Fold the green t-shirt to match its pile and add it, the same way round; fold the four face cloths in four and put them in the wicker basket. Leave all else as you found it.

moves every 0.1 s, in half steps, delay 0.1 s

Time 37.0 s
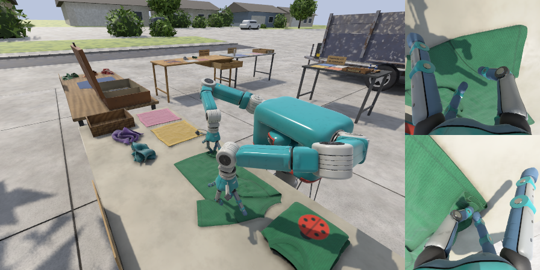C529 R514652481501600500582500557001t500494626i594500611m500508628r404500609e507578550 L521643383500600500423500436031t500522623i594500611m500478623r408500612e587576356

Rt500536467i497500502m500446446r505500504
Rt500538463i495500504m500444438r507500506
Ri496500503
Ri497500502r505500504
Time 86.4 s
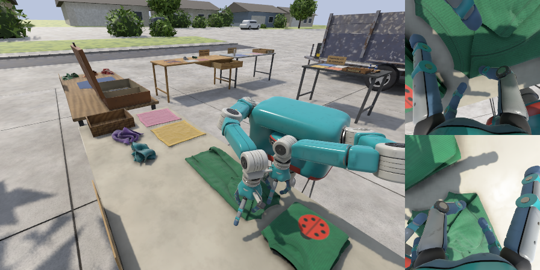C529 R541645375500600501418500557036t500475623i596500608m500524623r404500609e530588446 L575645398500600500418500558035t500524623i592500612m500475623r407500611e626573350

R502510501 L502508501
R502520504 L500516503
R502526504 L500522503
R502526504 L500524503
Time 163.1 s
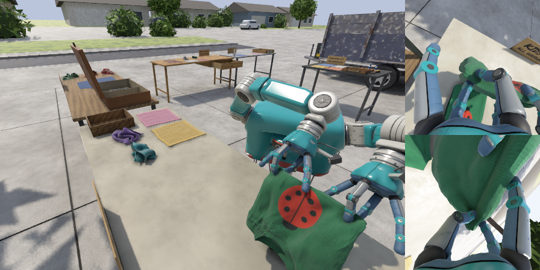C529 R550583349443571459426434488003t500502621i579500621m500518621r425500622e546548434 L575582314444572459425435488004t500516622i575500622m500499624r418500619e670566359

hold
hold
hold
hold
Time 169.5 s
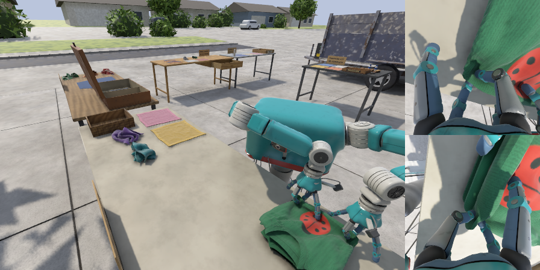C529 R594644381492600494404491475004t500499621i580500620m500517620r422500621e540572422 L618643345491599494404490475004t500514621i578500621m500497624r416500618e694578359

Rt500473501i511500492m500515503r490500493 Lt500516503i511500492m500471500
Rt500487500i508500493m500510502 Lt500509501i509500493m500482500
Rt500496500m500504501r495500496 Lt500502500m500493500r495500496
Ri502500498
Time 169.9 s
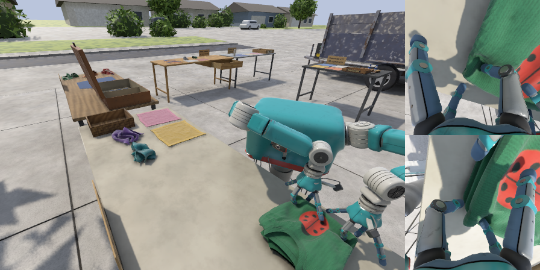C529 R594644381492600494404491475045t500470623i594500610m500528623r409500613e540572422 L619643345491599494404490474045t500530623i592500612m500472623r407500612e694578359

Rt500501500i503500497r497500497 Lt500499500
Rt500501500r497500497
hold
hold
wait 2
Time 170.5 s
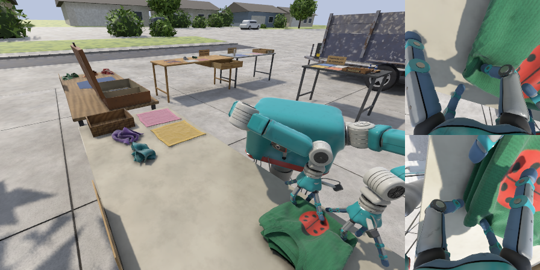C529 R594644381492600494404491475045t500471623i593500611m500529623r407500611e540572422 L619643345491599494404490475046t500529623i596500609m500470623r404500609e694578359

hold
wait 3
R503498503501500498500 L502498504501500498500
R508496506503500497500 L506498505501500496500
R512496510504500495500 L511496509502500494500
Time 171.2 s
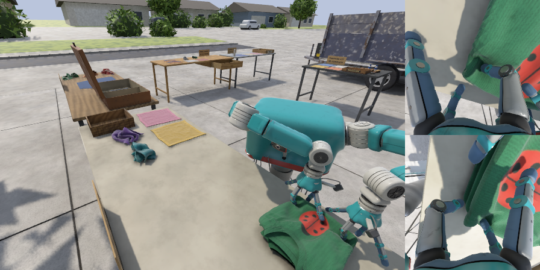C529 R594644381493600495404492474045t500471623i593500611m500529623r407500611e540572422 L619643346492600495404491474046t500529623i596500609m500470623r404500609e694578359

R517494511506500492500 L515492513506500492500
R520490514506500490500 L520488514508500491500
R518484515505500491500 L520484514506500490500
R517468514504500495500 L517470514
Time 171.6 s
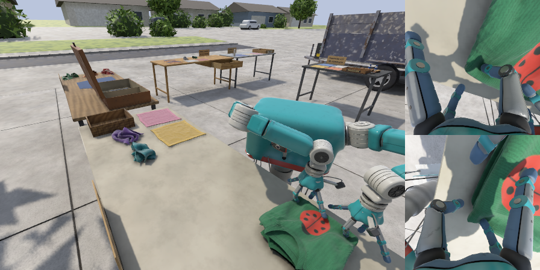C529 R598642383499600499403499474045t500471623i593500611m500530623r407500611e539574422 L622642348498600499403498474046t500529623i596500609m500470623r404500609e694578359

R514456512 L514456512501500498500
R508452506 L508452506
R502454501 L502454501
R497454497 L497454497
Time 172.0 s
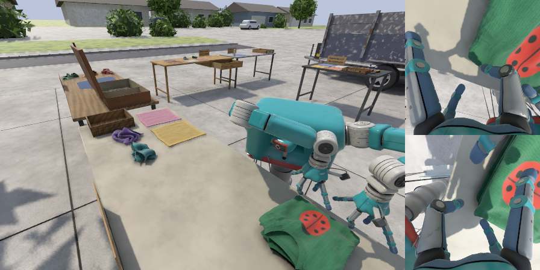C529 R600634385500600500403500474045t500471623i593500611m500530623r407500611e540570423 L625634350500600500403500474046t500529623i596500609m500470623r404500609e696575360

R494456498 L495454496
R491454495 L491454495
R486454491 L485456493e485480503
R485462490 L484462491
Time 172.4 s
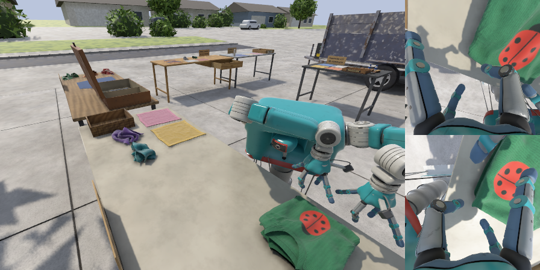C529 R599624384500600500403500474045t500471623i593500611m500530623r407500611e540566425 L623624348500600500403500474046t500529623i596500609m500470623r404500609e695571361

R484468491 L485466490
R490476494 L488476493
R493484496 L494484495
hold
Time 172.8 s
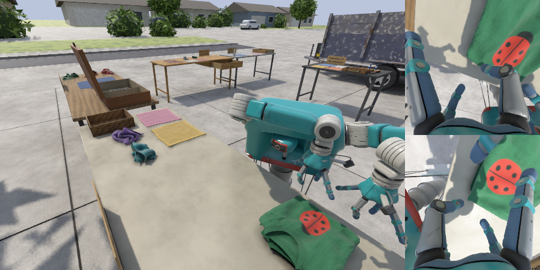C529 R596618382500600501403500474045t500471623i593500611m500530623r407500611e539564426 L620618346500600500403500474046t500529623i596500609m500470623r404500609e691569361

R500496500 L499496502
hold
hold
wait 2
R495496506 L500496497500498500500
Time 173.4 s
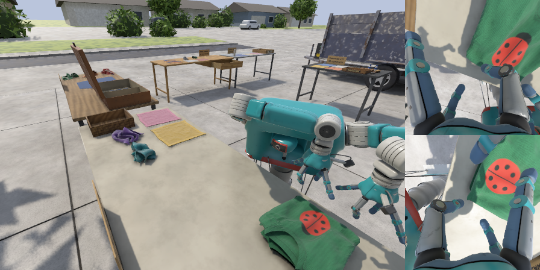C529 R595618381500600500403500474045t500471623i593500611m500530623r407500611e539564426 L620618346500600500403500474046t500529623i596500609m500470623r404500609e690568361

R487496510500502500500 L495494491
R473496517500506500500 L489492483500496500500
R459496523500508500500 L486492473500492500500
R446494530500510500500e443484525 L481490463500490500500
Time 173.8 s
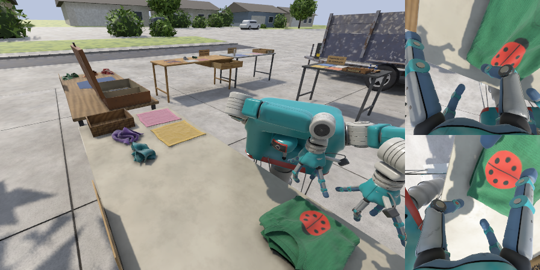C529 R591618384500600500403500477045t500471623i593500611m500530623r407500611e535563427 L618617343500600500404500472046t500529623i596500609m500470623r404500609e689568361

R438496537500510500500 L474490457500488500500
R431496539500512500500 L469490453497486500500
R428496536500514500500 L469494453497486500500
R428496536500514500500 L469494453500488500500
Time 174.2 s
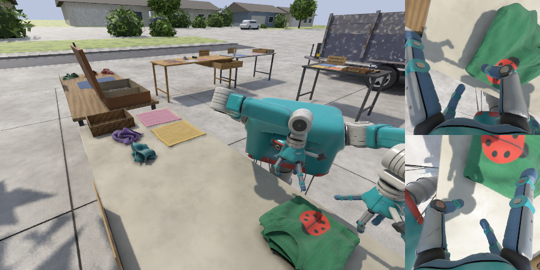C529 R577617391500600500401500485045t500471623i593500611m500530623r407500611e521560433 L612615333500600500407500463046t500529623i596500609m500470623r404500609e681569359

R428498533500516500500 L469496453500488500500
R426500532502520501500 L468500455500488500500
R427504530502526501500e446496549 L469502456498488499500
R427508530500530500500e448498550 L468504455497488500500
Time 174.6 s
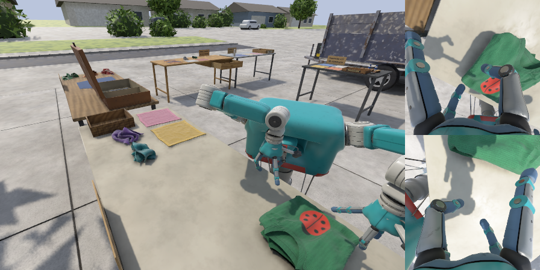C529 R561618398500600500400500499045t500471623i593500611m500530623r407500611e506560443 L605616323500600501411500454046t500529623i596500609m500470623r404500609e669571357

R427512528500528500500e450504550 L465506458499490502500
R428516526500528500500 L465510458499490502500
R431520523502528501500 L468512457498490499500
R439516519500524500500 L470508464498490499500
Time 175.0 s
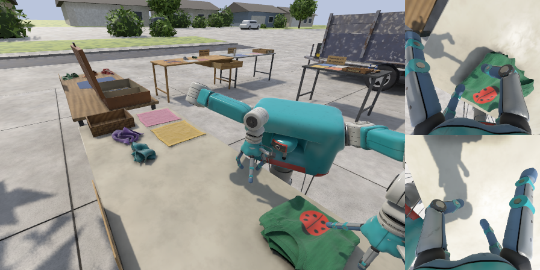C529 R545622404500600500402500522045t500471623i593500611m500530623r407500611e495561454 L597618313500600500415500447046t500529623i596500609m500470623r404500609e655575358

R453512515500518500500 L477508475499492502500
R468508510500512500500 L486504483
R482504506500506500500 L493502489499498502500
R493500505500504500500 L497498495
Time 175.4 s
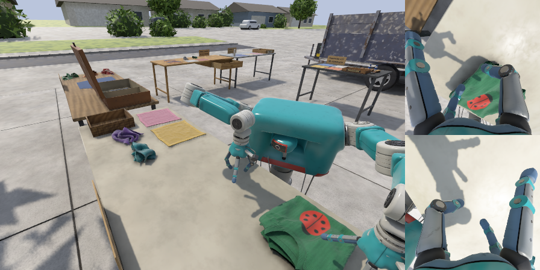C529 R535625407501600500406501533045t500471623i593500611m500530623r407500611e489563462 L592620308499600500418500443046t500529623i596500609m500470623r404500609e639579362

R500498503
R502498501
hold
hold
hold
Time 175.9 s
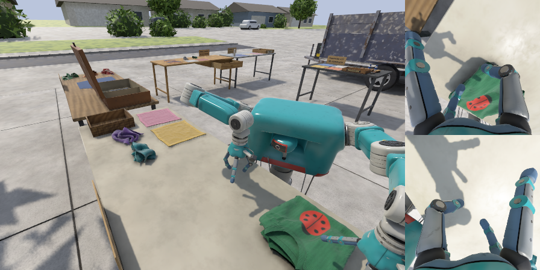C529 R535625407501600500406501535045t500471623i593500611m500530623r407500611e488563462 L592620307499600500418500443046t500529623i596500609m500470623r404500609e636580363

B500500499
R503496500 L504498501500498500500 B500500497
R504496498500498500500 L507498501 B500500494
R505496497 L510498501 B500500490
R505498497 L512494502500498500500 B500500488
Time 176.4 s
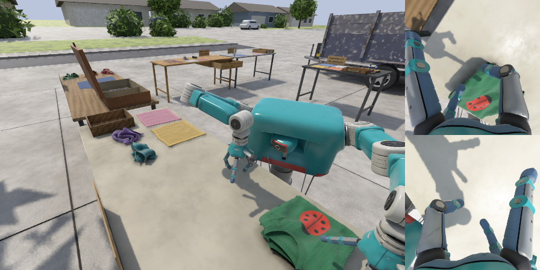C529 R535625407501600500406501535045t500471623i593500611m500530623r407500611e488563463 L592621307499600500418500443046t500529623i596500609m500470623r404500609e637580362

R507498495499498502500 L517496501 B500499486
R509498492500496500500 L524498499500496500500 B500499484
R512496489500494500500 L528498498500494500500 B500498481
R512496486500494500500 L533496499500494500500 B500497480
